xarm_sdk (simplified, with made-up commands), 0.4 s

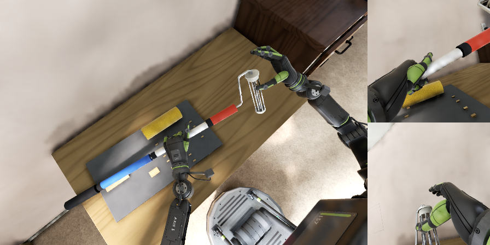R 532 -235 1135, 48 88 -2, 66 -34 67, 96, tips 17 -8 123, 21 106 124, 4 106 125, -13 107 122, -28 103 103. L 593 50 922, 54 -60 -60, -70 8 -71, 0, tips 64 -97 78, 22 -33 69, 6 -32 58, -11 -30 53, -28 -42 67. Base. Camera 387 213 1668, 29 -25 -92, -66 -76 0
right.set_servo_cartesian([532.0, -235.0, 1135.2, 91.8, -47.8, 150.1])
right.set_gripper_position(850)
right.move_thumb(17.1, -8.5, 122.7)
right.move_index(21.1, 105.5, 124.1)
right.move_middle(4.1, 106.3, 125.1)
right.move_ring(-12.8, 106.6, 122.0)
right.move_little(-27.8, 103.4, 102.8)
left.set_servo_cartesian([592.9, 49.8, 922.4, -129.9, -21.7, -120.8])
left.set_gripper_position(0)
left.move_thumb(64.0, -97.3, 77.5)
left.move_index(21.5, -33.4, 69.0)
left.move_middle(5.7, -31.7, 57.9)
left.move_ring(-11.4, -30.2, 52.7)
left.move_little(-28.3, -42.2, 67.1)
base.move(0.0, 0.0, 0.0)

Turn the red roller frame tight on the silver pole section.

right.set_servo_cartesian([580.2, -260.1, 1080.5, 91.8, -47.9, 149.9])
right.move_thumb(16.7, -7.7, 122.8)
right.move_index(20.5, 106.1, 123.5)
right.move_middle(4.2, 106.0, 125.0)
right.move_little(-28.1, 104.5, 101.8)
left.set_servo_cartesian([592.3, 50.8, 923.6, -130.1, -21.0, -121.0])
left.move_thumb(64.6, -95.0, 79.9)
left.move_index(21.5, -33.4, 64.1)
left.move_middle(5.5, -34.5, 57.3)
left.move_ring(-11.6, -32.2, 49.0)
left.move_little(-28.4, -42.8, 64.7)
base.move(0.0, -0.2, 0.0)
